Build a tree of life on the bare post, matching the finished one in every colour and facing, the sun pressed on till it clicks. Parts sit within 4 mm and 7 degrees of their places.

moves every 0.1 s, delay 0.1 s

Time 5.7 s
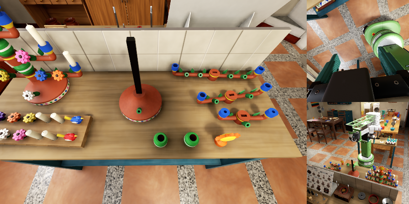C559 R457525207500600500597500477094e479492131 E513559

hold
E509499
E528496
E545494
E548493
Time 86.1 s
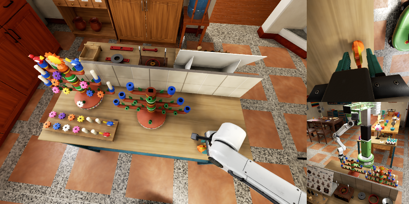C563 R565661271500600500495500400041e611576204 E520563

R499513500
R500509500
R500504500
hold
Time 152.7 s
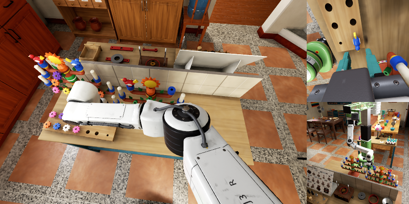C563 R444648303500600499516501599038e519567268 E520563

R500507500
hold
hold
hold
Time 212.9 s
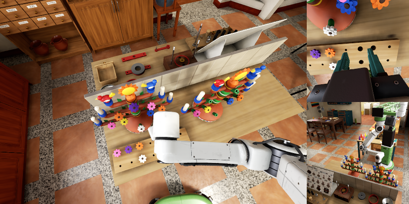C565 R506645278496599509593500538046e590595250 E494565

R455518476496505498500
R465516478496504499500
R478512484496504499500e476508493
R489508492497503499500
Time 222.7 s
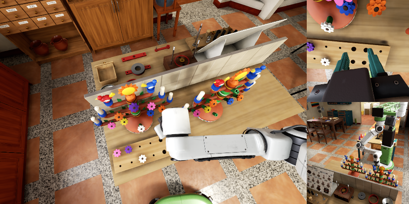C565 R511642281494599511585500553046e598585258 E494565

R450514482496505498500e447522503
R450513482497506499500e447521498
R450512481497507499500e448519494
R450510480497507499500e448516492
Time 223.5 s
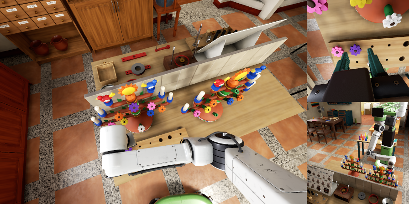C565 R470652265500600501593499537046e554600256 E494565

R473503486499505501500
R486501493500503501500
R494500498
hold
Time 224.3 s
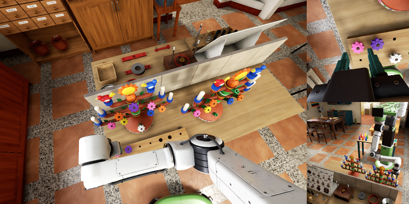C565 R458654258500600500596500530046e543600255 E494565

R500518500
R500517500
R500516500
R500515500
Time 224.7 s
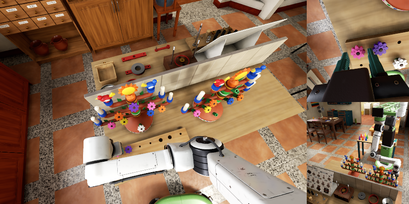C565 R458661259500600500596500529046e543601254 E494565

R500513500
R500509500e501499501
hold
R500501500
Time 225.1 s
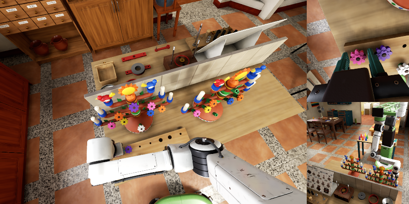C565 R458666259500600500596500529046e543601253 E494565

hold
R500500500500500500483
hold
hold
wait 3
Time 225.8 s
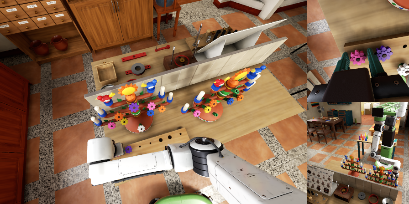C565 R458666259500600500596500529041e543601253 E494565

hold
hold
R500496500500500500494
R500489500
R500483500
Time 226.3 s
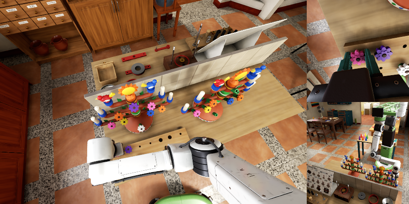C565 R458666259500600500596500529034e543601253 E494565

R501480500
R508476504
R521472509e520500503
R534474514500501500500e531502500
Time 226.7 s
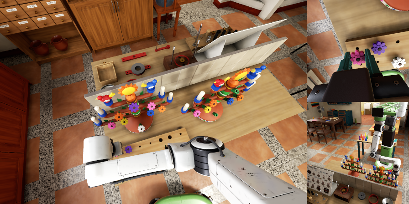C565 R459658259500600500596500529034e544601254 E494565

R544481518e540503496
R550489519500501500500e545501495
R553494519501501499500e548497497
R554496519501501499500e550493499
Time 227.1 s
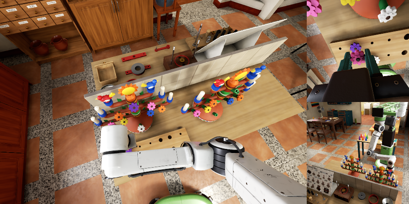C565 R476649266499600500596501527034e560602253 E494565

R554498518501501500500e551489499
R554498517501502500500e552485499
R554498517
R554498517502501500500
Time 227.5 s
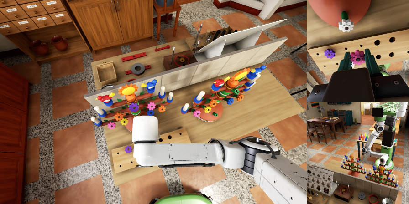C565 R498648273499600503597501525034e581598252 E494565

R554497516502501500500
R554496515503501500500
R554495515503501500500
R554494514503501501500
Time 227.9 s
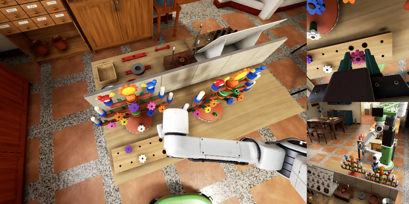C565 R520647280498600506597500524034e602589249 E494565

R554492514503501501500
R554491514504501501500
R553489514505501501500
R553487514506500501500
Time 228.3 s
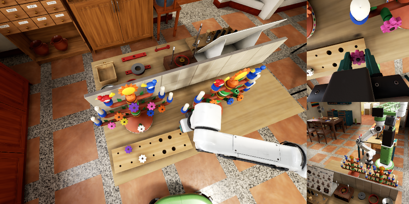C565 R543644286497599511597500523034e620577240 E494565

R553486513507500501500e532467470
R552484513508500501500e529466468
R551482513509499502500
R550479514510499502500
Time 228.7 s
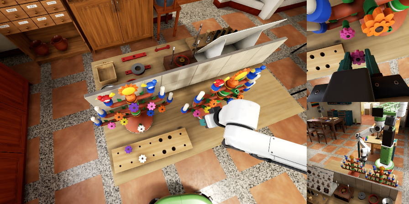C565 R565638292495598521597500522034e633564227 E494565

R549477515511499503500
R548475517512498503500
R547473518514497504500
R542473521516497504500
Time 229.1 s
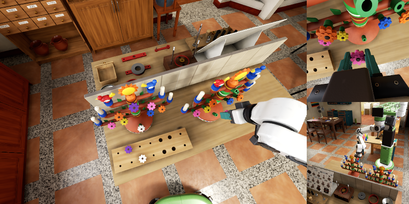C565 R585629298491593535597500525034e640551212 E494565

R536475523518496505500
R527482527518496505500
R518491531517497505500
R508501530514497505500
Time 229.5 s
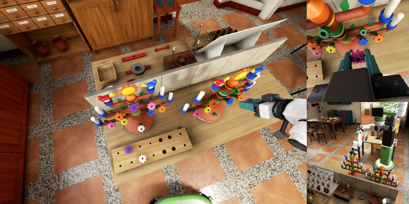C565 R601619308483581556595500530034e642545200 E494565

R501508524510498503500
R497509515506499502500
hold
R499501501
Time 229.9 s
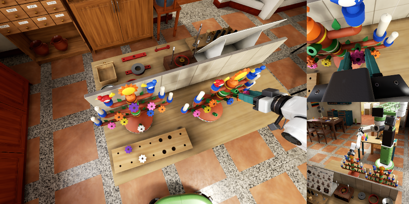C565 R602621318477571567594500533034e639553201 E494565

hold
hold
R500500500
R500501501500501499500
R500502502
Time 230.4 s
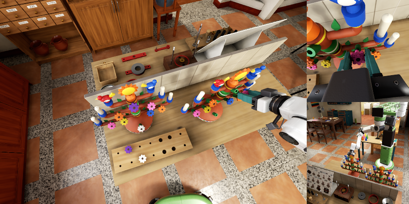C565 R602622318477571567594500533034e639554201 E494565

R499503503
R498504504
R498504504
R499504504
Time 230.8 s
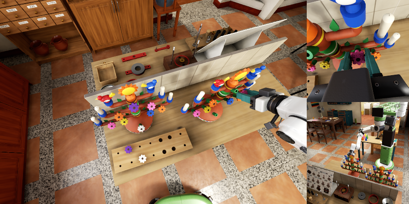C565 R602623319478571567595499532034e638556202 E494565

R499504503
R498504504
R498504504
R499503503
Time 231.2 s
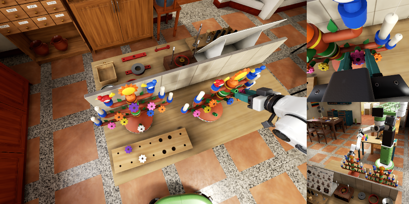C565 R601625321478571567595499532034e637558203 E494565

hold
hold
hold
R500500500499501500512
hold
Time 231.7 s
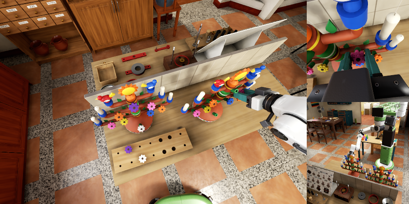C565 R601626322478571567595499532034e637559204 E494565

R500500500500500500500
hold
hold
hold
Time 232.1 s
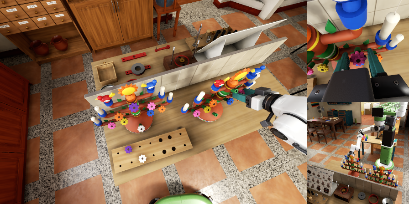C565 R601626322478571567595500532046e637559204 E494565

R500498498
R502493493
R504488487
R504487483498499499500
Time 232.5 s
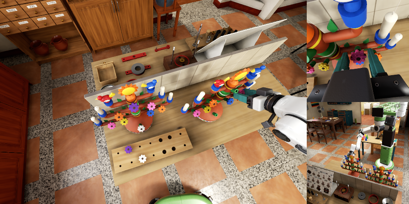C565 R602624320478571567595500532046e637558203 E494565

R502491480495498498500
R496500472490496496500e512468500
R489509464486494495500e512467506
R478516462484492494500e509476513
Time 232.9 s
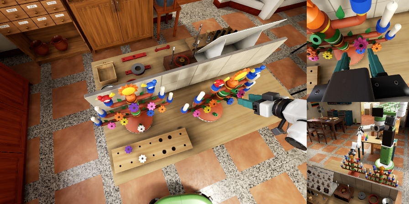C565 R601622310479578559593499535046e641548199 E494565

R468519465484492494500e505489520
R458519472486492493500e501503528
R452518478487493493500
R447516484489495495500
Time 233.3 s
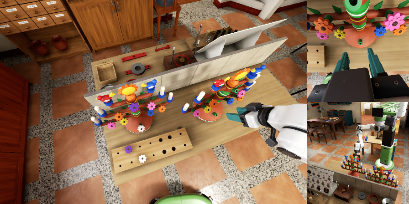C565 R587629296481590539589499546046e643543207 E494565

R446513488491497496500
R445510491492498496500
R445509493493499496500
R445508494495500497500
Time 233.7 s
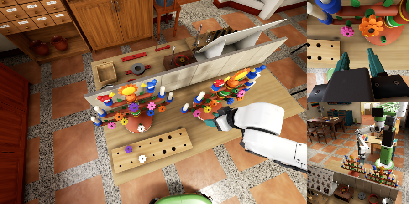C565 R564634292486595526587500550046e638554223 E494565

R445507494496501498500
R445506493496501498500e466533539
R444506492496501498500e462532538
R444505491497502498500e458533533
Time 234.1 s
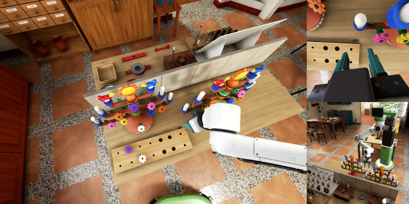C565 R541638289489597520587500549046e626569239 E494565

R445504490497503499500e454533527
R446504489497504499500
R446505487497504499500
R446506485498504499500
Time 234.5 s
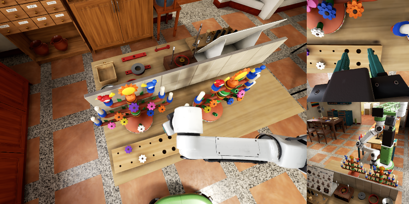C565 R518640285492598516589500545046e608583251 E494565

R446506483498504499500
R447506481498505499500
R448507480497505499500
R449509478497506499500e446520495
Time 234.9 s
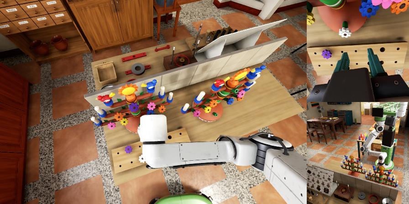C565 R496642277495599513592500539046e585595255 E494565

R451511475496506499500e448516492
R455515473495506499500e452514489
R462518474494505498500e459511488
R475519481494503498500e472506492
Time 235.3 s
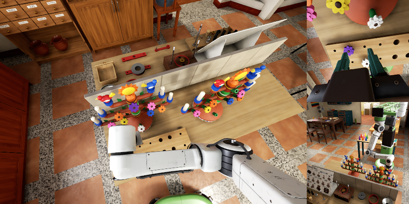C565 R476648267498600506595500531046e563602251 E494565

R487516489495502499500
R495510496497501500500
hold
hold
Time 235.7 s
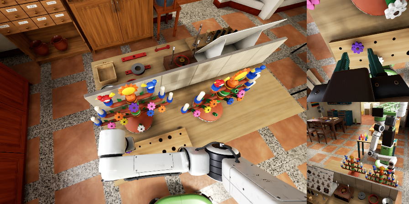C565 R471654263501600500596500528046e554604249 E494565

hold
R500506501
R500513501
R500518500
R500518500
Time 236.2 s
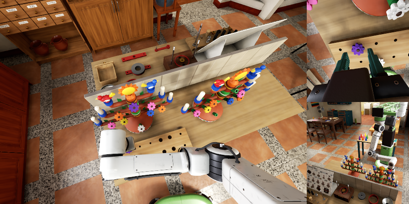C565 R471656263500600500596500528046e555604248 E494565

R500517500
R500515500
R500512499
R501509499
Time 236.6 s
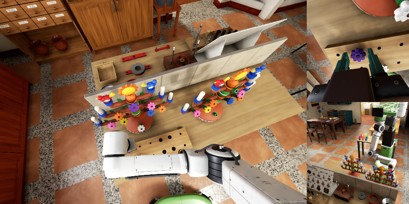C565 R471664263500600500596500528046e554605247 E494565

R500504500
hold
R500500500
R500500500500500500483
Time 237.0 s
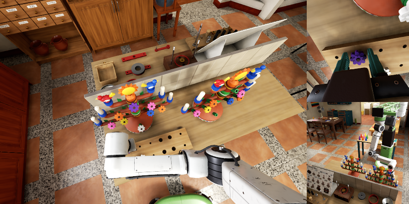C565 R471666263500600500596500528046e554605246 E494565

hold
hold
hold
hold
hold
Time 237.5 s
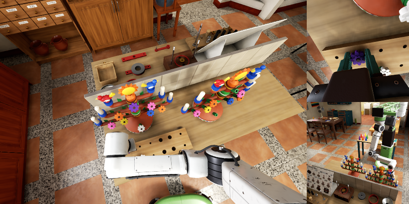C565 R471666263500600500596500528034e554605246 E494565

R500498500500500500494
R500493500e502498504
R501486500e502498505
R503481501e503498504
R507479503500499500500e506498504
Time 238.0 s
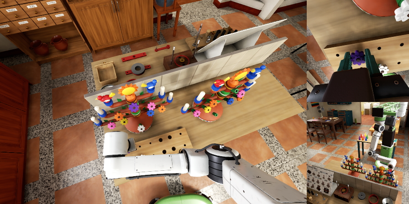C565 R471662263500600500596500529034e555604247 E494565

R520478509500497500500e518497505
R534479515500495500500e532494507
R545482520501494500500e543490509
R550485520502493500500e549486510
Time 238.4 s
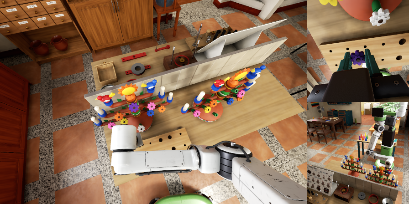C565 R481654267499600501594501533034e562603249 E494565

R553488519502493500500e553483509
R554490518502494501500e555479506
R555491517502494501500
R555491517503494501500
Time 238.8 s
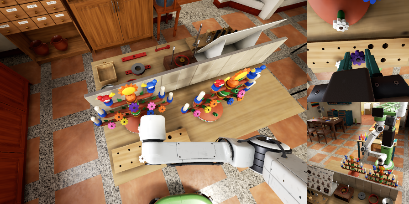C565 R503649275498600504591501542034e584596253 E494565

R554491516503494501500
R554491515504495502500
R554491515504495502500
R554491514505495502500
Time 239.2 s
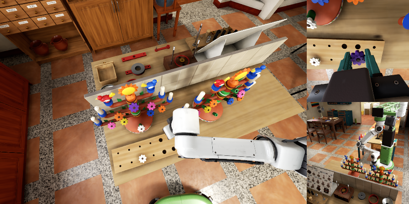C565 R526645282495599509587500549034e607584250 E494565

R554490514505496503500
R554489513505497504500
R554488513506497504500
R553487512507497504500
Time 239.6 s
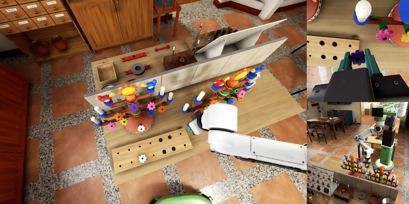C565 R548641287489598516584501554034e626569239 E494565

R552485512508498505500
R552483512508499506500
R551480512509500506500
R550476513511501507500e516462460
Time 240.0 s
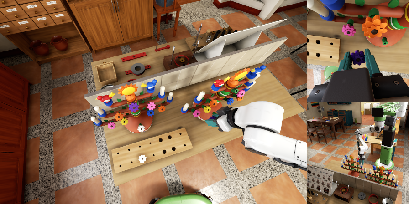C565 R570634292481595526583501556034e638554223 E494565

R546470514512503508500e512465459
R542465515513506508500e507472459
R530460516514508508500
R518457517515510508500
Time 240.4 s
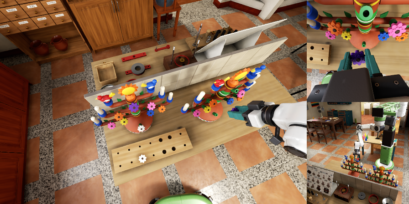C565 R589621298474586544586500551034e644540206 E494565

R503457518514512507500
R493460519512513505500
R488470517509510504500
R488481513506507503500
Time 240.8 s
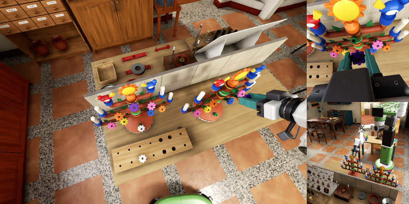C565 R589604306475574563593500536034e641545193 E494565

R492491508503504501500
hold
R500500500501500500500
hold
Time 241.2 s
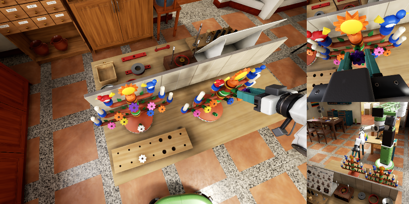C565 R587601309478571567595500532034e638552194 E494565

hold
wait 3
R499501501
R498501502500499500500
R498503503
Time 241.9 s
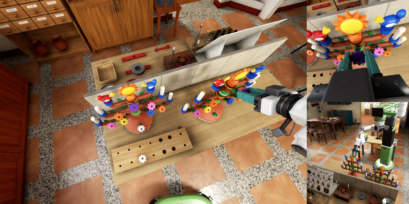C565 R587601309477570567595500532034e638553193 E494565

R499503503
R498504504
R498504504
R499504504
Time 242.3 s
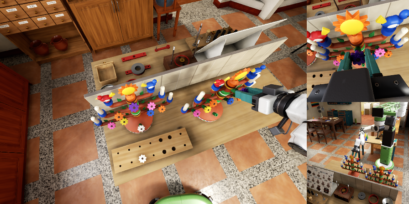C565 R586603310477570567594500533034e638554195 E494565

R499504504
R499504504
R498503503
R499502502
